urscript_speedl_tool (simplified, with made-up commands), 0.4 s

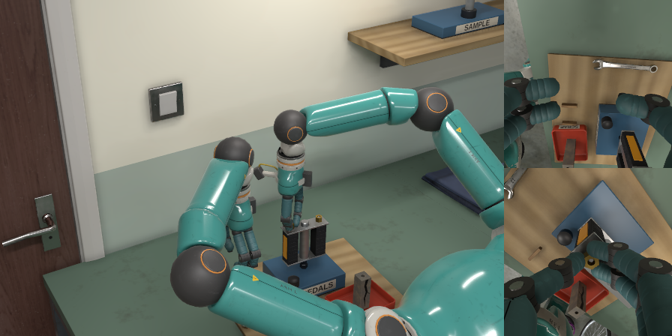R 72 904 1367, 0 100 -1, 26 1 97, 2, tips 0 -11 145, 12 7 146, -12 10 146. L -44 880 1201, -1 100 0, -44 0 90, 46, tips 0 32 129, 12 -31 131, -12 -31 131. Base. Camera 1962, -1 49 87, 100 1 0

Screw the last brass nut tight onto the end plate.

right: speedl(in_tool([0.003, 0.002, 0.000, 0.00, -0.01, 1.40]), a=5)
right: rq_move(255)
right: set_thumb([0.000, 0.000, 0.000])
right: set_index([0.000, 0.000, 0.000])
right: set_middle([0.000, 0.000, 0.000])
left: speedl(in_tool([0.000, 0.000, 0.000, 0.00, 0.00, 0.00]), a=5)
left: rq_move(162)
left: set_thumb([0.000, 0.000, 0.000])
left: set_index([0.000, 0.000, 0.000])
left: set_middle([0.000, 0.000, 0.000])
set_base([0.000, 0.000, 0.000])
